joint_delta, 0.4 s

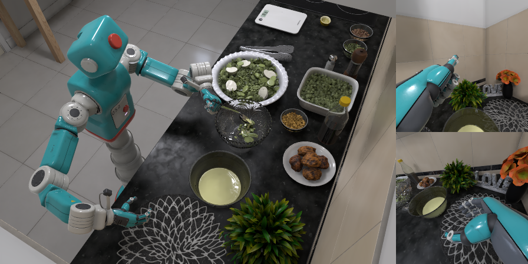R joints 65 73 -37 74 -61 74 -149, 385 -286 1100, 0 86 -50, 97 -13 -23, 41, tips 10 6 82, 14 56 82, 3 56 82, -8 56 81, -18 58 72. L joints 70 13 -21 92 57 -63 46, 443 -13 1206, 16 -87 -46, -89 7 -44, 0, tips 36 -66 51, 15 -31 37, 3 -30 35, -8 -28 32, -20 -28 31. Torso joints 381. Camera 719 -502 1936, -31 49 -82, 88 48 -4

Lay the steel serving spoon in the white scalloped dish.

R500500500500501500500501t500500500i500499500r500500500 L548494555397526520526500t500500500i500497499m500497499r500497499l500498499
